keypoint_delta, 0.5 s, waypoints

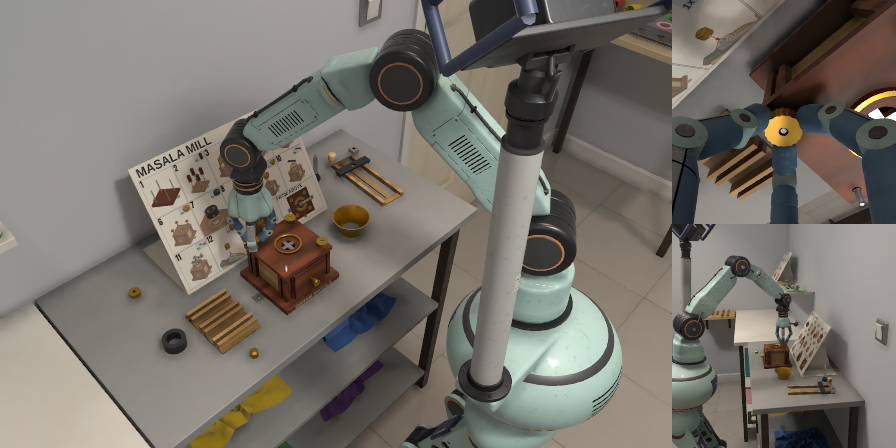R -161 931 939, 0 100 0, 90 0 -44, 19, tips 0 -18 147, 15 9 146, -15 9 146. Base. Camera 1049, 1 68 73, 100 -2 0

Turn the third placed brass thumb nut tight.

R498500501529500506472500494t500513494i484490492m513491492
